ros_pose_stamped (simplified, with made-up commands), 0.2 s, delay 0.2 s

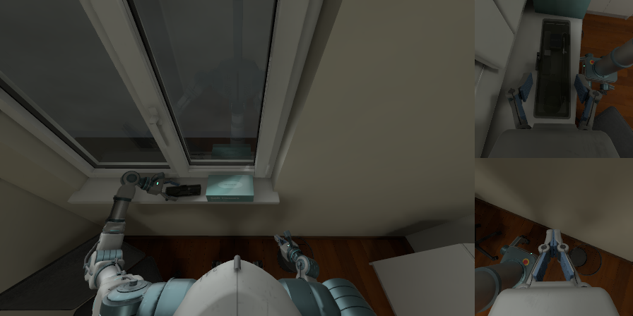R 275 -209 121, 64 30 -71, 42 -91 0, 0. L 464 318 279, 8 -74 -67, -99 -11 0, 76. Base. Head 0 50. Camera 65 3 1029, 64 0 -77, 0 -100 0
right_pose: {position: {x: 0.2746, y: -0.2093, z: 0.1209}, orientation: {x: -0.902, y: -0.199, z: -0.374, w: 0.082}}
right_gripper: {position: 0.0000}
left_pose: {position: {x: 0.4636, y: 0.3184, z: 0.2789}, orientation: {x: 0.681, y: -0.609, z: 0.302, w: 0.273}}
left_gripper: {position: 0.0759}
base: {forward: 0.0000, left: 0.0000, turn_left: 0.000}
head: {pan: -0.001, tilt: 0.872}

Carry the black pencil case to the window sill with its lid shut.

right_pose: {position: {x: 0.2745, y: -0.2097, z: 0.1208}, orientation: {x: -0.902, y: -0.198, z: -0.374, w: 0.082}}
left_pose: {position: {x: 0.4620, y: 0.3231, z: 0.3005}, orientation: {x: 0.681, y: -0.608, z: 0.303, w: 0.274}}
base: {forward: 0.0001, left: -0.0002, turn_left: 0.000}
head: {pan: 0.001, tilt: 0.872}
